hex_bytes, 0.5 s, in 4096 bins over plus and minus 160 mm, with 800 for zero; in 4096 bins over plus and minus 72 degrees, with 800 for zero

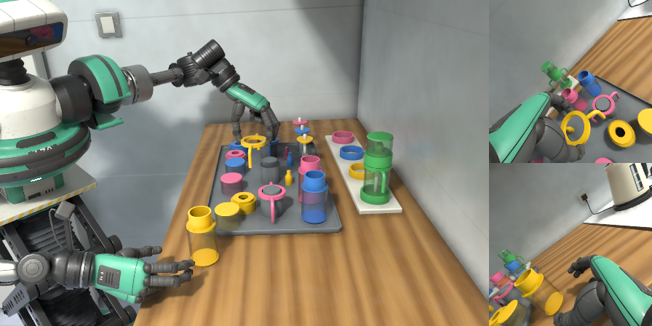R -162 465 620, 62 34 71, 76 0 -66, 74, tips 15 2 124, 24 91 125, 6 91 125, -10 40 66, -21 39 60. L 4 353 930, 0 100 0, -96 1 27, 56, tips 15 -11 124, 24 -83 125, 6 -82 125, -10 -40 57, -21 -40 52. Base. Camera 516, -2 41 91, 100 5 0

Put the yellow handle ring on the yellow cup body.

8008008008008008003B5800800800800800800800800800800800800800800800DD08D278F7FD80397C9228008008008008008008008008007FF7E67ED800800800800800800
